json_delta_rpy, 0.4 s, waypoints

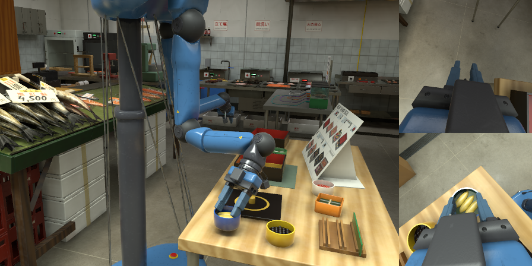R 138 -556 888, -57 -35 -74, -52 85 0, 50. L 472 534 900, 36 62 -69, 87 -50 0, 27. Base. Camera -138 -1411 1345, 21 94 -25, 98 -21 2

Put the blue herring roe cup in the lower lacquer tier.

{"right": {"position": {"x": 53.4, "y": 28.1, "z": 34.9}, "rotation": {"roll": 0.0, "pitch": -0.1, "yaw": 14.5}, "grip": 0.55}, "left": {"position": {"x": 0.0, "y": 0.4, "z": -0.3}}, "base": {"forward": 0.1, "left": 0.1, "turn_left": 0.0}}
